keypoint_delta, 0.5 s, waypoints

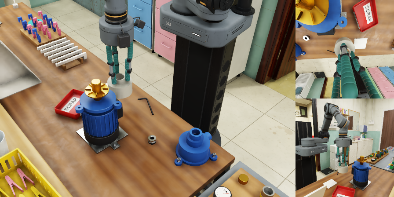R -86 596 826, 0 100 0, -99 0 12, 37. Base. Camera 732, 1 64 77, 100 -1 0

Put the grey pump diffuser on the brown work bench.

R502571506493501500504500498 B500500500
